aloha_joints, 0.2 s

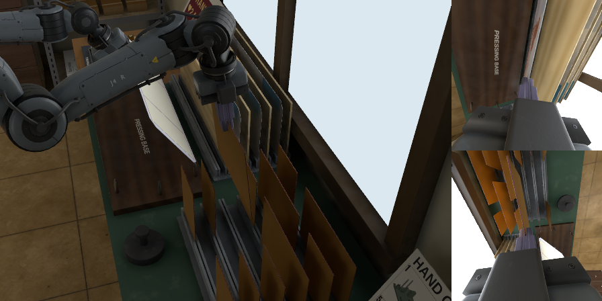R joints 25 6 -20 86 46 -106 62, 560 -214 378, 11 0 -99, -99 -1 -11, 1. L joints -18 -10 8 107 2 -55 76, 436 256 250, 55 1 -84, 84 1 55, 0. Torso joints 756. Base. Camera 305 -1046 1021, 23 74 -64, 96 -29 0
[-0.308, -0.178, 0.138, 1.861, 0.027, -0.958, 1.330, 0.00, 0.430, 0.100, -0.349, 1.495, 0.805, -1.848, 1.080, 0.01, 0.756, 0.000, 0.000, 0.000]

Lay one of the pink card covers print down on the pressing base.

[-0.429, -0.157, 0.136, 1.888, -0.066, -0.773, 1.426, 0.00, 0.238, 0.129, -0.386, 1.741, 0.843, -1.716, 1.112, 0.00, 0.756, 0.000, 0.000, 0.000]
